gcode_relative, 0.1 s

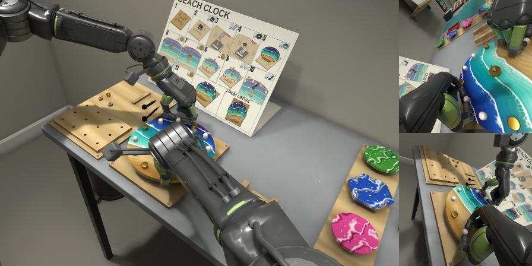R 429 24 37, 0 0 -100, 52 86 0, 6, tips 18 32 106, 18 60 108, 6 45 63, -10 43 56, -22 42 51. L 563 158 35, 0 1 -100, -56 83 1, 5, tips 18 -32 106, 18 -59 108, 6 -45 63, -10 -43 56, -22 -42 51. Base. Camera 204 -349 571, 48 56 -68, 79 -61 6

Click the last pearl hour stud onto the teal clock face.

T1 G91 G1 X1.5 Y-1.4 Z7.8 A0.0 B0.0 C0.0 S7.5
T1 M100 (thumb) -0.1 1.1 -0.5
T1 M100 (middle) 0.0 0.0 1.1
T2 G91 G1 X-0.1 Y0.3 Z8.3 A-0.1 B0.1 C0.5 S8.0
T2 M100 (thumb) -0.1 1.3 0.1
T2 M100 (index) -1.0 -3.8 0.1
T2 M100 (middle) -0.5 1.0 2.6
T2 M100 (ring) 0.1 1.3 2.1
